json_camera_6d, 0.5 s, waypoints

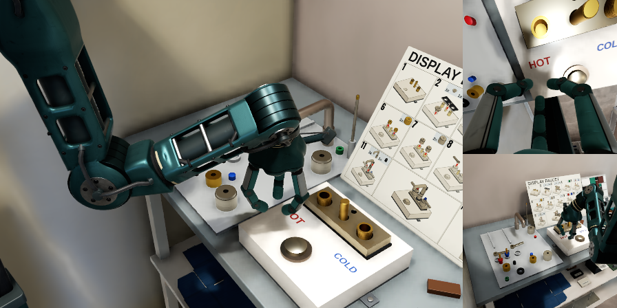R 79 83 897, 3 79 61, -21 60 -77, 29, tips 0 -22 152, 20 11 152, -20 11 152. Base. Camera 693, -4 -80 -59
{"arm": {"position": [0.079, 0.083, 0.897], "rotation": [0.977, 0.103, -0.186, -0.211, 0.598, -0.773], "gripper": 0.029, "thumb": [0.000, -0.022, 0.152], "index": [0.020, 0.011, 0.152], "middle": [-0.020, 0.011, 0.152]}, "base": [0.000, 0.000, 0.000]}

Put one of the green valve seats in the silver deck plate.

{"arm": {"position": [-0.027, -0.004, 1.027], "rotation": [0.997, 0.021, -0.081, -0.077, 0.601, -0.795], "gripper": 0.029, "thumb": [0.000, -0.023, 0.153], "index": [0.020, 0.012, 0.153], "middle": [-0.019, 0.011, 0.153]}, "base": [0.000, 0.000, 0.000]}
